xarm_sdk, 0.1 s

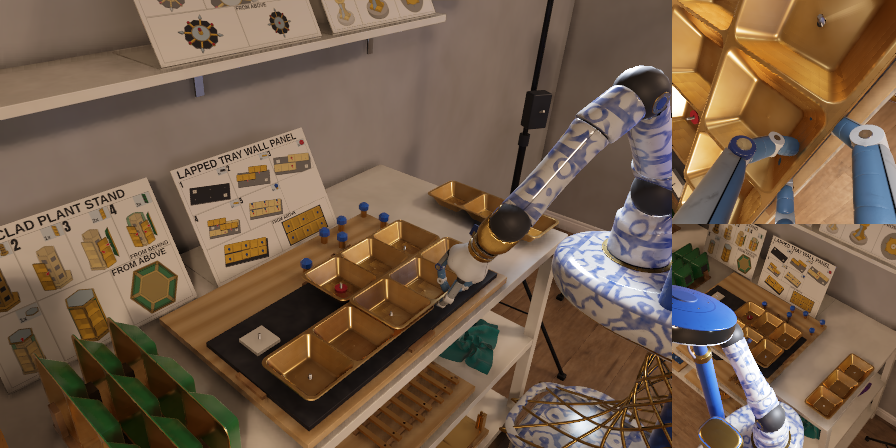R 330 423 76, 50 0 -86, -86 1 -50, 41, tips 0 9 134, 33 20 147, -32 21 146. Base. Camera -184 1306 810, 60 -63 -50, -72 -69 1
arm.set_servo_cartesian([329.8, 423.2, 75.5, -149.7, 0.4, -90.2])
arm.set_gripper_position(246)
arm.move_thumb(0.0, 8.6, 134.0)
arm.move_index(32.6, 20.4, 147.1)
arm.move_middle(-32.4, 20.9, 146.4)
base.move(0.0, 0.0, 0.0)

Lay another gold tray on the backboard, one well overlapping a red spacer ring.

arm.set_servo_cartesian([329.8, 423.3, 75.9, -149.7, 0.4, -90.2])
arm.set_gripper_position(233)
arm.move_thumb(0.0, 7.0, 134.6)
arm.move_index(34.3, 17.5, 146.3)
arm.move_middle(-34.5, 18.5, 145.6)
base.move(0.0, -0.2, 0.0)
